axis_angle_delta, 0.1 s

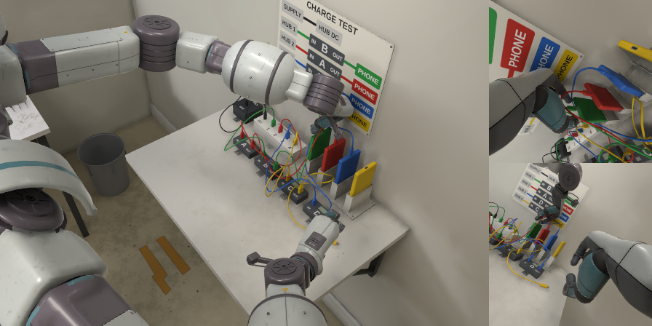R 606 -321 952, 56 15 -82, 79 20 57, 11, tips 24 36 133, 26 80 135, 9 54 93. L 846 -47 997, -3 45 -89, -100 2 5, 20, tips 20 -31 153, 22 -88 154, 9 -55 94. Base. Camera 73 -696 1882, 41 55 -73, 80 -60 0

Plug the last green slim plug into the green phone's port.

right position: 0.0 0.0 -0.1; rotation: 0.06 1.00 -0.03 0.1; gripper: 1.1; thumb: 0.0 0.0 0.0; index: 0.0 0.1 0.0; middle: 0.0 0.0 -0.1
left position: 0.0 0.0 -0.1; rotation: -0.10 0.96 0.28 0.1; gripper: 1.8; thumb: 0.0 0.0 0.0; index: 0.0 0.3 0.1; middle: -0.1 0.1 -0.1
base: 0.0 0.0 0.0
